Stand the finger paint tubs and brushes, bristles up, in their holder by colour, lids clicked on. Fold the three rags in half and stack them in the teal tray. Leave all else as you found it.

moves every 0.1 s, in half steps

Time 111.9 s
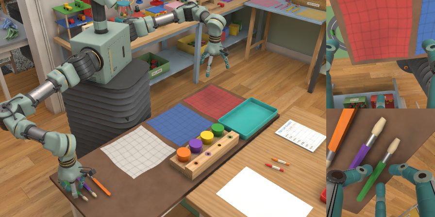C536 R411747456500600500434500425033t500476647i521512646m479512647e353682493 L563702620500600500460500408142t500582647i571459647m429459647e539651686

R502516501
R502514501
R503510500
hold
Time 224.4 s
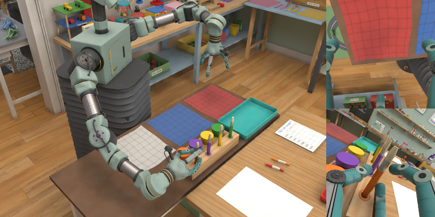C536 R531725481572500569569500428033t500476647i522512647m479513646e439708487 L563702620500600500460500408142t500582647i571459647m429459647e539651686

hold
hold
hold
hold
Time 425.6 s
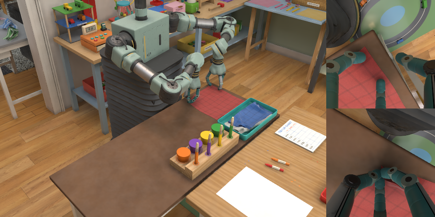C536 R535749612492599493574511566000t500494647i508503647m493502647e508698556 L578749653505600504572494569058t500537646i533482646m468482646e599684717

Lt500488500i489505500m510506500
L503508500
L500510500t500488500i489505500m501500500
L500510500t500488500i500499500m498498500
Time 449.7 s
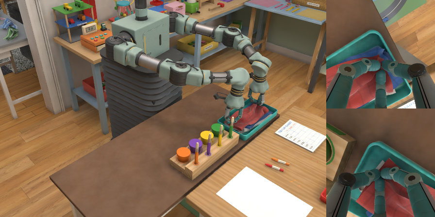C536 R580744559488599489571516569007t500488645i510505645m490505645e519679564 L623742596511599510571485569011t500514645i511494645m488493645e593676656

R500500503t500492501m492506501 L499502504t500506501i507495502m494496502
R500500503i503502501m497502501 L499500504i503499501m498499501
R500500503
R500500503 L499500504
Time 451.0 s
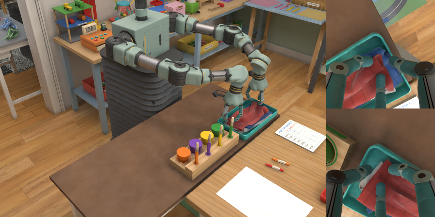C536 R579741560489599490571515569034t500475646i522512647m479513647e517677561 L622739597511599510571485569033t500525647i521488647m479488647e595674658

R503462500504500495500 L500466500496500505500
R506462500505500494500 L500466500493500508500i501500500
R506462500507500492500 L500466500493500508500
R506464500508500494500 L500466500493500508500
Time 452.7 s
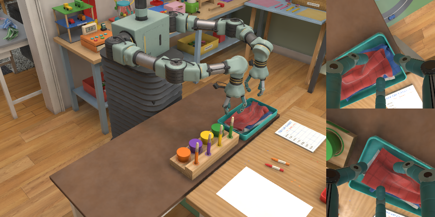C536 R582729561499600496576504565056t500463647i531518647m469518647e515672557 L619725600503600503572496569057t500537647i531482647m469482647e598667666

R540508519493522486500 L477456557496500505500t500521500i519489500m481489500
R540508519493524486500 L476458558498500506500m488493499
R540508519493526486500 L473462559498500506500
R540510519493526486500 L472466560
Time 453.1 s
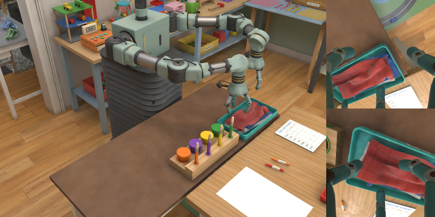C536 R588730564506599491584500554069t500457646i537521647m463522647e517674560 L614717610501600500572499569098t500558647i549472647m451472647e601663679

R540508519495524485500 L470470562
R540508519493524483500 L469472563
R540508519495524485500 L469472563
R540510519493524486500 L467474562
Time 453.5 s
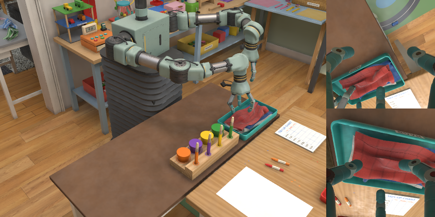C536 R594731567513598486591493541070t500457646i537522647m463522647e519676564 L609712620500600500572500570100t500558647i550471647m450471646e602661691

R538510517493522486500 L469476560
R537508516493522486500 L470478556
R531508513495518488500 L475482547
R526506512497514492500 L481486537
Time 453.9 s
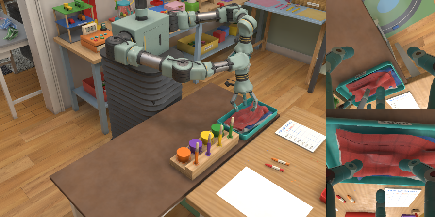C536 R600732570519596481595487529070t500457646i537522647m463522647e522678569 L603707630500600500572500570100t500558647i550471647m450471646e602659700

R518506507497508495500 L492492522
hold
hold
R504502498
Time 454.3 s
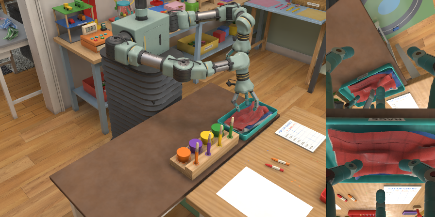C536 R602732571520596479595485526070t500457646i537522647m463522647e523679570 L601706633500600500572500570100t500558647i550471647m450471646e602659703

hold
R503504500
R503512500
R503522500
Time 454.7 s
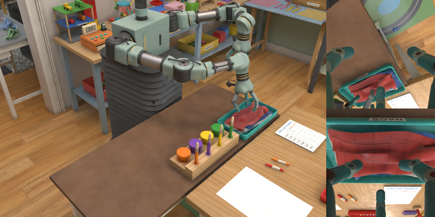C536 R602733571521596479595485526070t500457646i537522647m463522647e523679570 L601706633500600500572500570100t500558647i550471647m450471646e602659703

R504530501
R504534501
R504534501
R503534500
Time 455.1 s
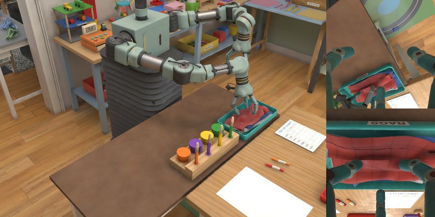C536 R602738571520596479595485526070t500457646i537522647m463522647e523682571 L601706633500600500572500570100t500558647i550471647m450471646e602659703

R503532500502500501500
R504532501
R504528501
R504526501
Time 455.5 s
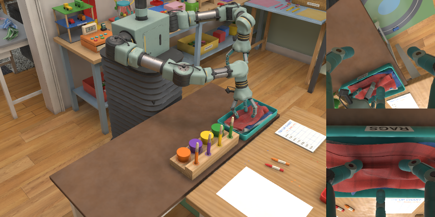C536 R601743571520596479595486526070t500457646i537522647m463522647e523685572 L601706633500600500572500570100t500558647i550471647m450471646e602659703

R503518500
hold
hold
hold
R503502503502500501500
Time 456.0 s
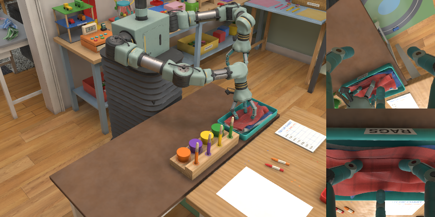C536 R601745571520596479595486526070t500457646i537522647m463522647e522686572 L601706633500600500572500570100t500558647i550471647m450471646e602659703

R500502506
R498502506503500503500
R498502506
R498502506
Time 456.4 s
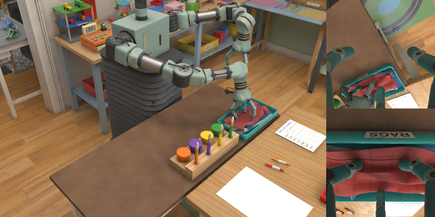C536 R600745572519596481596486526070t500457646i537522647m463522647e522686571 L601706633500600500572500570100t500558647i550471647m450471646e602659703

R499502507500500503500
R496502507
R498502509503500503500
R496502507
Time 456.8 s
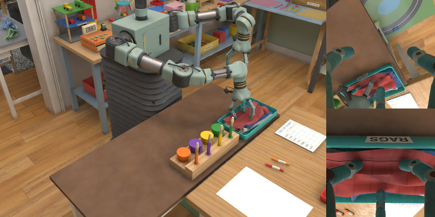C536 R599745573518596481596487526070t500457646i537522647m463522647e522686571 L601706633500600500572500570100t500558647i550471647m450471646e602659703

R498504506503500503500
R498504506
R499504507
R500502506502500501500
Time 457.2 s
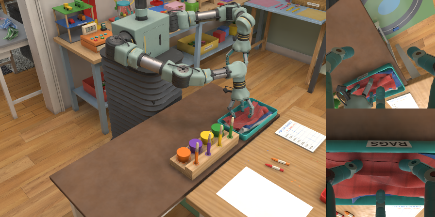C536 R598745574517597482596488526070t500457646i537522647m463522647e522686570 L601706633500600500572500570100t500558647i550471647m450471646e602659703

hold
hold
hold
R506484500502500501500
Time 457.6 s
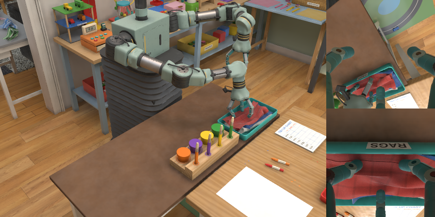C536 R598745575517597483596488525070t500457646i537522647m463522647e521686570 L601706633500600500572500570100t500558647i550471647m450471646e602659703

R506466500
R504448498505500504500
R500442497505500507500
R497438495508500509500
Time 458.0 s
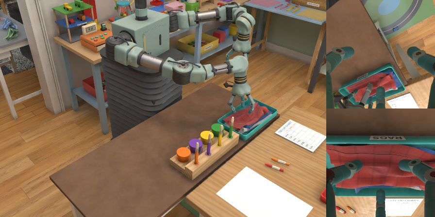C536 R598737575515598485596489525070t500457646i537522647m463522647e522681570 L601706633500600500572500570100t500558647i550471647m450471646e602659703

R495438496508500509500
R495446496509500508500
R497456497508500507500
R498474499
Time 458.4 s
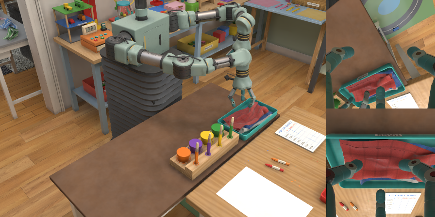C536 R596727574510599490597492525070t500457646i537522647m463522647e523674570 L601706633500600500572500570100t500558647i550471647m450471646e602659703

hold
hold
hold
R494496498500498503500t500496500i504502500m496502500 L506506490498494499500t500495500i497501499m504502500
R481488494500494503500t500487500i511506500m489506500 L510512479497488497500t500487500i491505499m511506500
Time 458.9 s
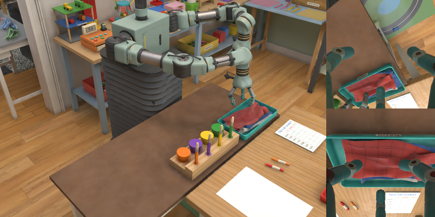C536 R596726574510599490597493525071t500457646i538522647m462522647e523673569 L602706633500600500571500570098t500557647i549472647m451471646e602659703

R465480491502490504500t500485500i513507500m487507500 L515518465495482496500i490506500m511506500
R455474490502488504500 L518520458495478496500i490506500m509505500
R448470489503486505500m495503499 L521522452494474495500t500496500i496503500
R444466491503486505500t500499500 L522522450494474495500t500499500i498501500
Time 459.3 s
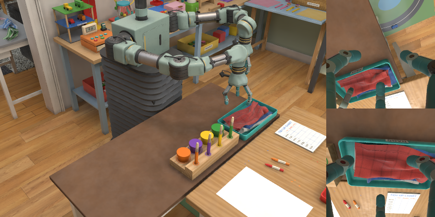C536 R588721573508599491595495531099t500442646i550529647m450529647e518670561 L604709626503600498563500578073t500545647i539478647m462478646e602661697

R443466490503484505500 L522522453491472495500t500492499i491505499m509506499
R441464491503484505500 L522522453492474493500t500497500i496502500m503502500
R440464490503484505500 L522522453492472493500t500499500i500500501m499500500
R439466494503484505500 L522522450494474495500t500503500i503498500
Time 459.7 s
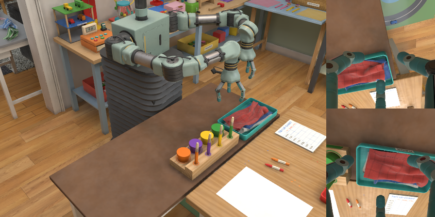C536 R577715571507600494592496540100t500442646i550529647m450529646e511666552 L607712618507600494549502587064t500541647i535480647m466480646e603664691

R438470499503484505500 L522522450494474495500
R435476504503486505500 L522522450494474495500i501499500
R434480509503486505500 L521526452492474493500
R434480512503486505500 L521526449492478493500
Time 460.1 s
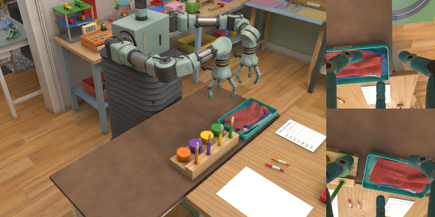C536 R566710571505600496588498548100t500442646i550529647m450529646e503664544 L611716609511599492535503594070t500543646i537478647m463479646e602667684

R434480514503484505500 L518534446491484492500
R434480514503484505500 L519538442491492492500
R436482513503484505500 L517544441489496491500
R440482511503486505500 L517546438489498491500
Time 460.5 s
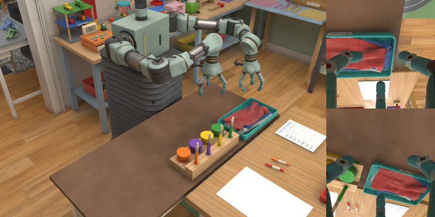C536 R555707574503600497584499555100t500442646i550529647m450529646e497661539 L613721601516598489528506596070t500543646i537478647m463479646e601672677

R445484511503488505500 L516546439489500491500
R454486510503490505500 L515544444491500492500
R464490508502490504500 L512538452492500493500
R471492506 L510530464494500495500
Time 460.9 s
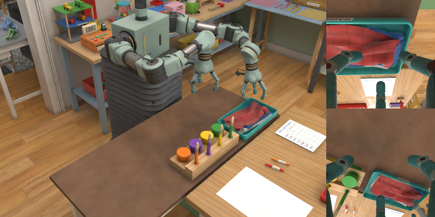C536 R545704575501600499579500561100t500442646i550529647m450529646e492660536 L616729589521596483528510595070t500543646i537478647m463479646e599678670

R483496504502496501500 L508520478495500496500
R493498502
hold
hold
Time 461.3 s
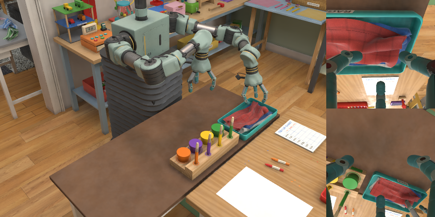C536 R542703576500600500578500563100t500442646i550529647m450529646e490660535 L617731586523596481529512595070t500543646i537478647m463479646e598680668

hold
L502512501
L500522500
L500532500
L501534498
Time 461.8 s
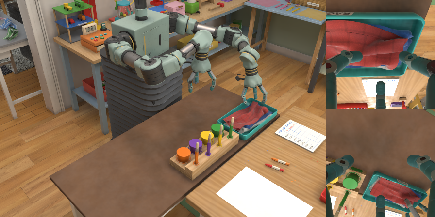C536 R542703576500600500578500563100t500442646i550529647m450529646e490660535 L616734586523596481529512595070t500543646i537478647m463479646e598681668

L503534500
L502534501
L502534501
L502534501
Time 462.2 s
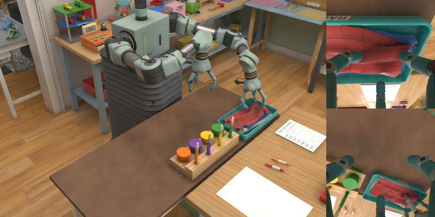C536 R542703576500600500578500563100t500442646i550529647m450529646e490660535 L616739586523596481529512595070t500543646i537478647m463479646e597685668

L503530500502500501500
L502528501
L502520501
hold
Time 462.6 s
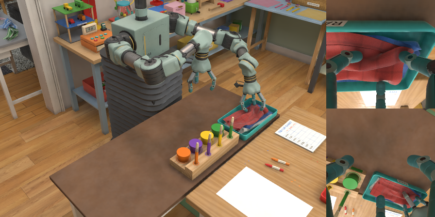C536 R542703576500600500578500563100t500442646i550529647m450529646e490660535 L616744587522596482528511595070t500543646i537478647m463479646e596687668

hold
L503502500
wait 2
L502502501
L499502504502500501500
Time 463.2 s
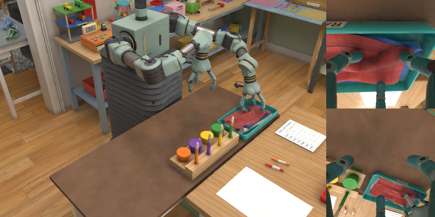C536 R542703576500600500578500563100t500442646i550529647m450529646e490660535 L616744587522596482529511595070t500543646i537478647m463479646e596688668

L498502506502500504500
L496502507
L496502507502500504500
L496502507503500503500
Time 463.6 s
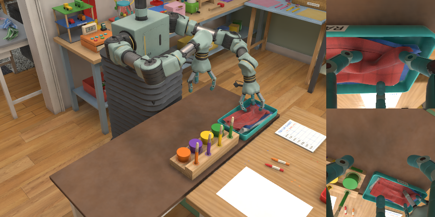C536 R542703576500600500578500563100t500442646i550529647m450529646e490660535 L615744588521596483528511595070t500543646i537478647m463479646e597687668

L496504507
L498504506503500503500
L496504507503500503500
L496502507
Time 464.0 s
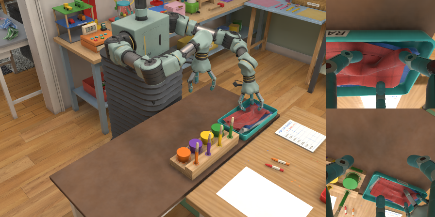C536 R542703576500600500578500563100t500442646i550529647m450529646e490660535 L614744589519597485528510595070t500543646i537478647m463479646e597687668

L495502506503500503500
L496502505
hold
hold
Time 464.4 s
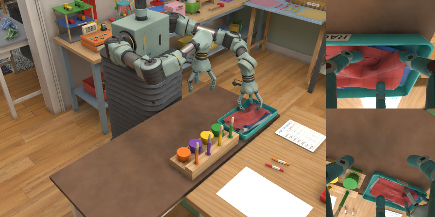C536 R542703576500600500578500563100t500442646i550529647m450529646e490660535 L613744590518597486528509596070t500543646i537478647m463479646e597687669

hold
hold
L504484501502500501500t500504500i504498500m496497500
L504462501503500503500t500505500m495497500
L506432502505500507500i504498500
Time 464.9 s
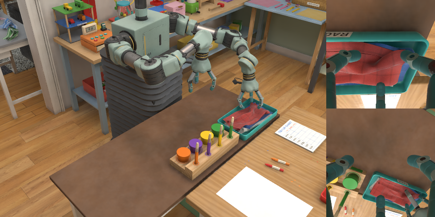C536 R542703576500600500578500563100t500442646i550529647m450529646e490660535 L613742590518597486528508596076t500546646i539477647m460477646e597685668

L502418507506500508500
L502410515508502509500
L498414527511506509500
L492428549511512509500
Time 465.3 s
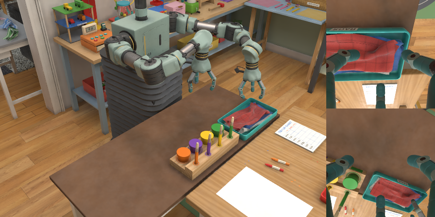C536 R542703576500600500578500563100t500442646i550529647m450529646e490660535 L613727592513599490529505596080t500548646i541476647m459476646e598675668

L486442568509520508500
L480454584508524507500
L479458588506526508500
L478460589506526508500
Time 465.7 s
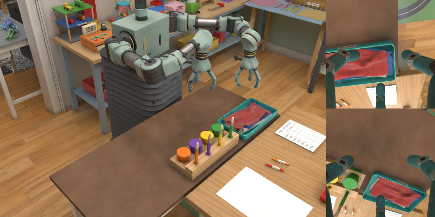C536 R542703576500600500578500563100t500442646i550529647m450529646e490660535 L609717605509599494541502591080t500548646i541476647m458476646e601668679

L479458588506528508500
L479458588508528507500
L480458586508528507500
L480462581508524507500
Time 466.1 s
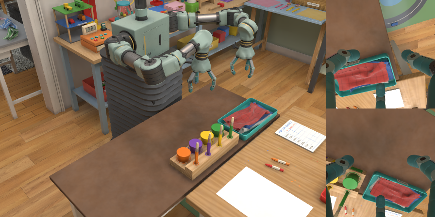C536 R542703576500600500578500563100t500442646i550529647m450529646e490660535 L604709622504600497557501582080t500548646i541476647m458476646e602662692

L481466574506522508500
L486474559505518507500
L492480546505516504500
L496490529503510503500
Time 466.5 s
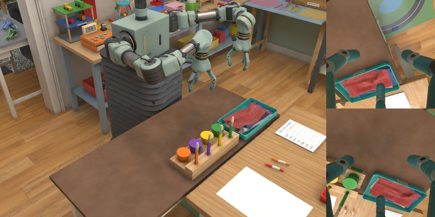C536 R542703576500600500578500563100t500442646i550529647m450529646e490660535 L602705631501600499564501576080t500548646i541476647m458476646e602659702

hold
hold
hold
hold
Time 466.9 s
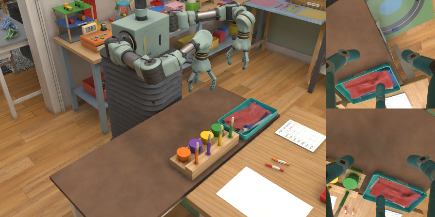C536 R542703576500600500578500563100t500442646i550529647m450529646e490660535 L601704633500600500566500575080t500548646i541476647m458476646e602658703

hold
hold
hold
hold
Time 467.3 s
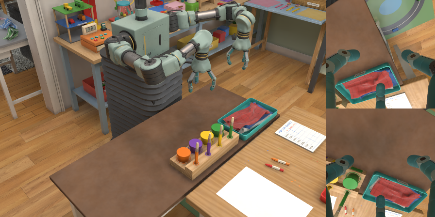C536 R542703576500600500578500563100t500442646i550529647m450529646e490660535 L601704633500600500566500575080t500548646i541476647m458476646e602658703

done
